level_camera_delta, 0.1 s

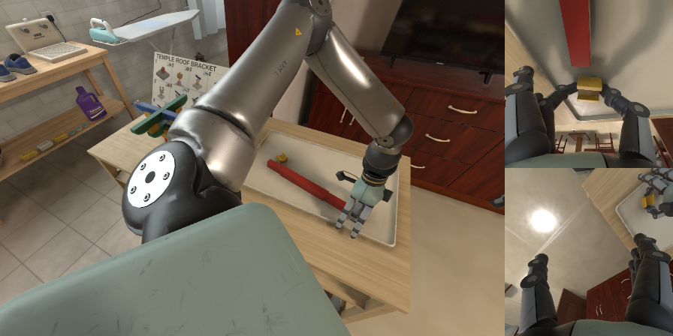R 490 304 136, 0 100 0, -42 0 91, 126, tips 0 -75 145, 23 74 147, 0 74 147, -23 74 147. L 337 573 319, 8 98 -15, 73 4 68, 28, tips 0 24 144, 23 -85 142, 0 -21 146, -23 -82 143. Base. Head 65 48. Camera 598, 0 75 67, 100 0 0

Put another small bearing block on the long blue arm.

R500500500500500500500 L500487500500500500485t500480492i500503502m500528488r500503501 B500500500
